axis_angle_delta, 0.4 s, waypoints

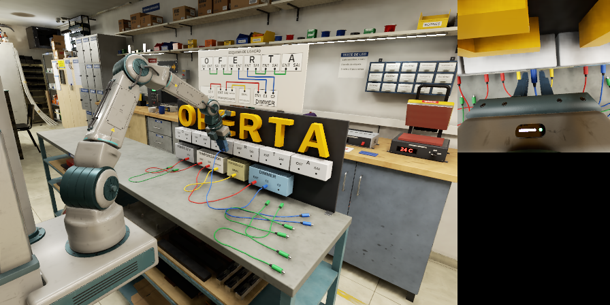R 693 83 1029, 42 -1 -91, -3 -100 0, 22. Base. Camera -177 -680 1363, 73 62 -29, 65 -76 2

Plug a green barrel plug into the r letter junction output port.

position: -0.3 0.0 0.5; rotation: -1.00 -0.07 0.01 0.1; gripper: 3.0
base: 0.0 0.0 0.1
